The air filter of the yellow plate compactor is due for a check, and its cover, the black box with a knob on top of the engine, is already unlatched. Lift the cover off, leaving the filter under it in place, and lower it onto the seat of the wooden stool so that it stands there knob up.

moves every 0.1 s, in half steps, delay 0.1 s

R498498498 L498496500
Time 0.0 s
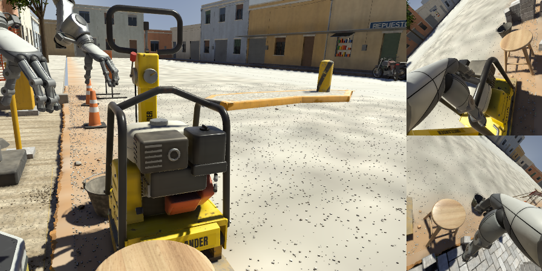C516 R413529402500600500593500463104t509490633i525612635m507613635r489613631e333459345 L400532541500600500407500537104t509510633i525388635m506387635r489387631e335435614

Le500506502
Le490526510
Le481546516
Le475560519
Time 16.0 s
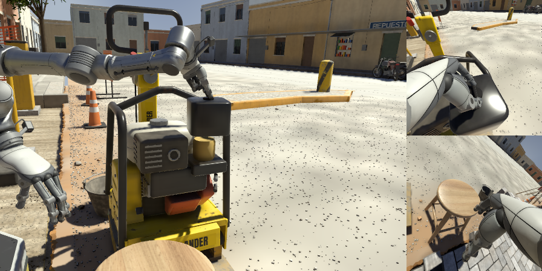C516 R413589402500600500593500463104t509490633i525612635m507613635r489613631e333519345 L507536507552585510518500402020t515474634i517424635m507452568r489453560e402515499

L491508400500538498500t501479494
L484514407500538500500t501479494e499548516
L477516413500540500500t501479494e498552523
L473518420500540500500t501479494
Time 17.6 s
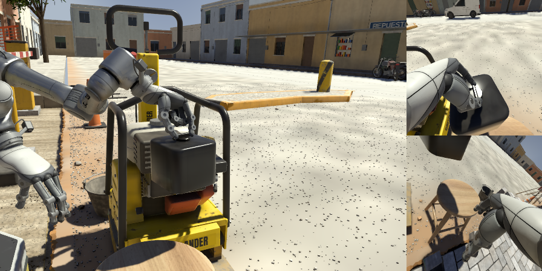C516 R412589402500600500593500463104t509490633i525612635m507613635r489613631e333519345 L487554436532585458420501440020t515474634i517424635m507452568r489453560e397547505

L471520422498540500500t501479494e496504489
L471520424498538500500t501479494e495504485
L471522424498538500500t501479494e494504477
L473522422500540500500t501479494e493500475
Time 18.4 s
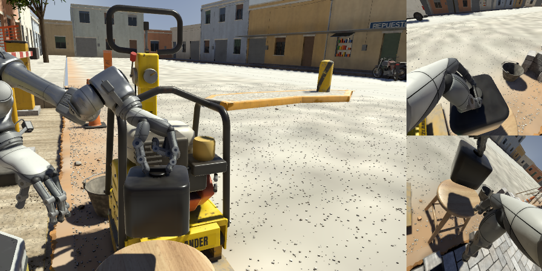C516 R412589402500600500593500463104t509490633i525612635m507613635r489613631e333519345 L475567404505585448400500491020t515474634i517424635m507452568r489453560e394548497

L492582457498524498500t501479494e482518469
L500590478500516498500t501479494e481522473
L505588493500508500500t501479494e479522475
L506574499498506500500t501479494e484514479
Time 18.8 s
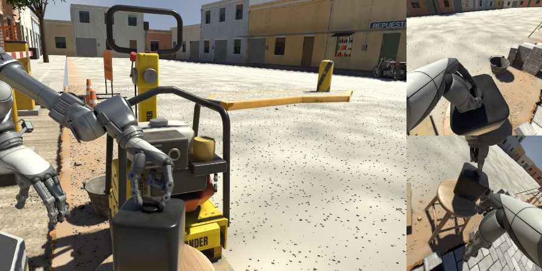C516 R412589401500600500593500463104t509490633i525612635m507613635r489613631e333519345 L474585397497585448400500505020t515474634i517424635m507452568r489453560e391552492

L502554502t501479494e488510482
L501534504t501479494e491508487
L498522502t501479494e493504487
L498516502t500479494
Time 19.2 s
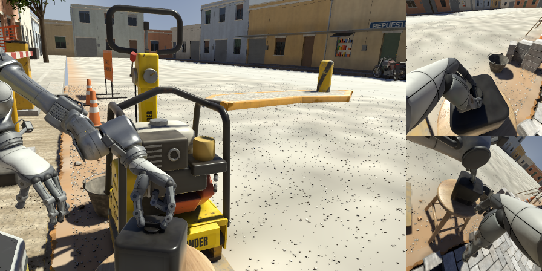C516 R412589401500600500593500463104t509490633i525612635m507613635r489613631e333519345 L475594397497585447400500506020t515474634i517424635m507452568r489453560e389554490

L498510502t500479494
Lt500479494
Lt500479495
Lt500479495
Lt500479495
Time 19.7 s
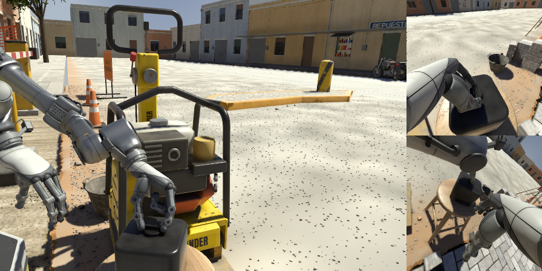C516 R412589401500600500593500463104t509490633i525612635m507613635r489613631e333519345 L475595397497584447400500506020t515474634i517424635m507452568r489453560e389554490

L497500505t500479494
L497498505t500483496i502517496
L498498502t500493499i501507499
L498498502t500501500i500499500
hold
Lt500501500i500499500
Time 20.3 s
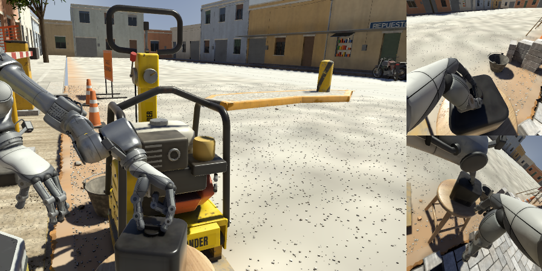C516 R412589401500600500593500463104t509490633i525612635m507613635r489613631e333519345 L475595397497585447400500506023t514476634i517422635m507452568r489453560e389555490

hold
L496494503t500501500i500499500
L496482503t499505500i500495500m500500501r500501501
L496466503t500502500i500498500m500501505r500502504
L490440512t500504500i500496500m500501506r500502505
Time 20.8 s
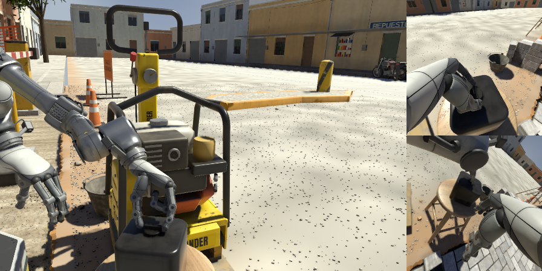C516 R412589401500600500593500463104t509490633i525612635m507613635r489613631e333519345 L475592397497585447400500506028t514480634i517419635m507452569r489454562e390554491

L480416524t500501500i500499500m500501507r500502506
L471406538t499504500i499495500m500500506r500501506
R498498502 L465408543t500501500i500499500m500500505r500501505e521492557
L471428538t500504500i500496500m500500504
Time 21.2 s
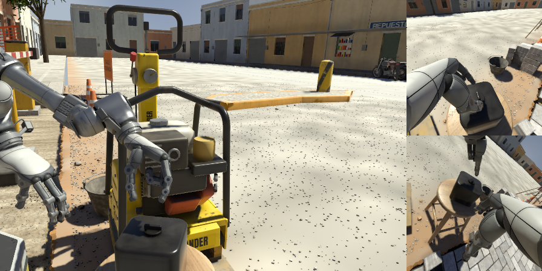C516 R412589402500600500593500463104t509490633i525612635m507613635r489613631e333519345 L470575403498585447400501505032t513482634i516415635m507453578r489456569e393554502

L479450528t499505500i500496500r500500502
L488474514r500500501
hold
hold
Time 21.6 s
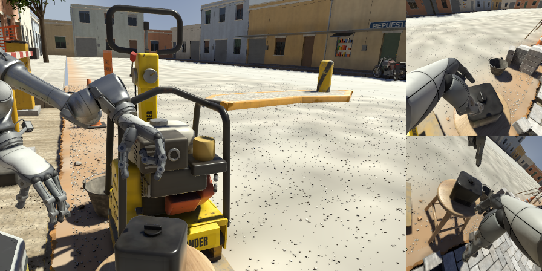C516 R412589402500600500593500463104t509490633i525612635m507613635r489613631e333519345 L467568407497585447400500506039t512487634i516412635m507453580r489456571e395553506

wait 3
L499496504
hold
hold
L498498502
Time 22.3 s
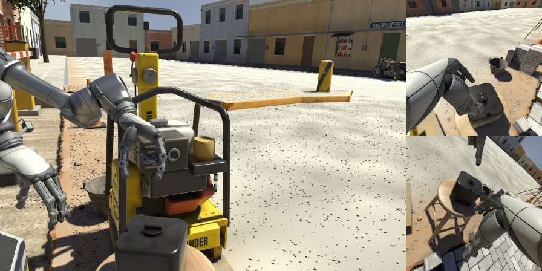C516 R412589402500600500593500463104t509490633i525612635m507613635r489613631e333519345 L467568407497585447400500506039t512487634i516411635m507453580r489456571e395553506

hold
hold
hold
hold
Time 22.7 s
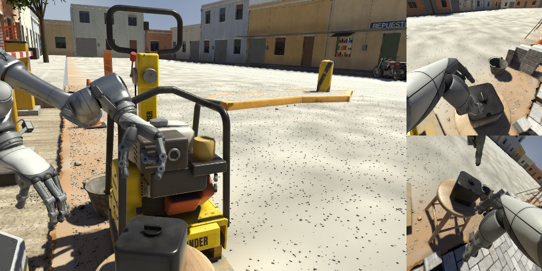C516 R412589402500600500593500463104t509490633i525612635m507613635r489613631e333519345 L467568407497585447400500506039t512487634i516411635m507453580r489456571e395553506

hold
hold
hold
hold
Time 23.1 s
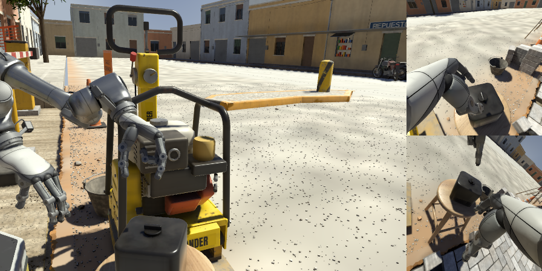C516 R412589402500600500593500463104t509490633i525612635m507613635r489613631e333519345 L467568407497585447400500506039t512487634i516411635m507453580r489456571e395553506

done
